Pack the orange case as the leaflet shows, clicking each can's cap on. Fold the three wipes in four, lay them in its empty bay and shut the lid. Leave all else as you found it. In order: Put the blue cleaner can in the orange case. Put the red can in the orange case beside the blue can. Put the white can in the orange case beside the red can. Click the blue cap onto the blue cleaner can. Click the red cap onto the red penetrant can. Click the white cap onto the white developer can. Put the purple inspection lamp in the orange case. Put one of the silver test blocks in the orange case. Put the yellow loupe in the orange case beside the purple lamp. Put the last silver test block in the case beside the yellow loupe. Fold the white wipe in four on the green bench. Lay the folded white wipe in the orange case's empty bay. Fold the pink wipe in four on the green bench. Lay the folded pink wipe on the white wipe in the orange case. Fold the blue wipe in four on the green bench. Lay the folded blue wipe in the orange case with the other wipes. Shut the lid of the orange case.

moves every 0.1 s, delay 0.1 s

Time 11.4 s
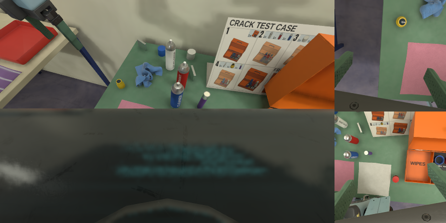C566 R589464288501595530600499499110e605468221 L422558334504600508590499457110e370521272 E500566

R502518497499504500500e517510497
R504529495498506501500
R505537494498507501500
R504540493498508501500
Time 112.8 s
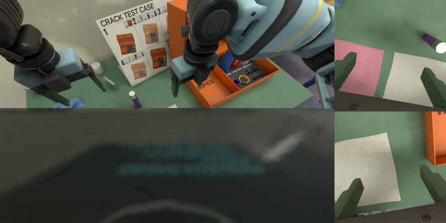C566 R517583307500600500589500546087e590541305 L436576299499600501590500544102e365526267 E500566

R474504502500498500500 L476510538502501501500
R474503502500498500500 L475510537502501501500e499503499
R474503502500498500496 L475510537502501501500
R475503501 L475509538503501502500
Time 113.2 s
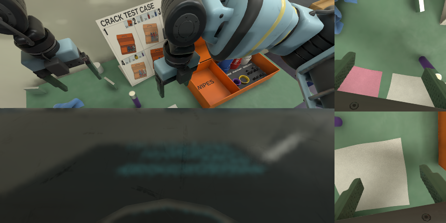C566 R506585308500600499587500549087e579541308 L425580315499600504590500543103e364528266 E500566

R475503501500498501500 L476510538
R474504502 L477510537502501501500
R474504502500498500497 L478511537502501501500
R474503502 L480513538503501501500
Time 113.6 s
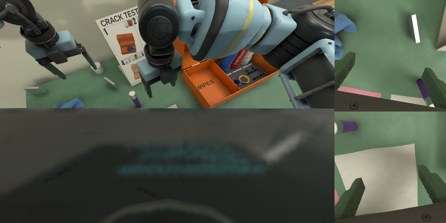C566 R494586309500600499586500551080e568542309 L415585331497600506591500542103e366530270 E500566

R474503502501498500500 L483516539503501502500
R475504502 L486518539503501502500e512502518
R475504502500498501497 L488519540503502501500e514503519
R474503502500498501500 L488519540503501501500e515506520
